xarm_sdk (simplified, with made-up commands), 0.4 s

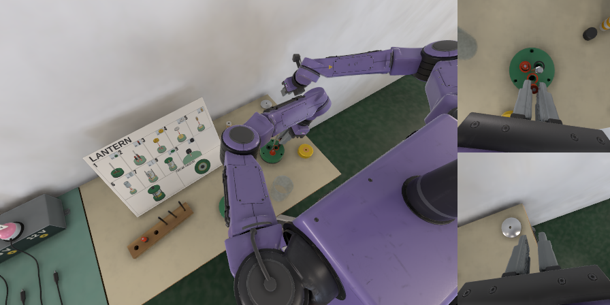R 578 -293 110, 43 -8 -90, -19 -98 0, 19. L 397 -127 98, 11 32 -94, 95 -32 0, 13. Base. Camera 126 270 814, 41 -23 -88, -53 -85 -3
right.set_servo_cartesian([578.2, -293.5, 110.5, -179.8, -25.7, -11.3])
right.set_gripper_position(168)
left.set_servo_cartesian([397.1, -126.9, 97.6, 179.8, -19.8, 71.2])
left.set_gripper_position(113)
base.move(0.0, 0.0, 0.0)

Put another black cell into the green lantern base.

right.set_servo_cartesian([578.1, -293.2, 110.6, -179.8, -25.7, -11.3])
left.set_servo_cartesian([399.5, -114.7, 75.1, 179.8, -19.8, 71.2])
left.set_gripper_position(0)
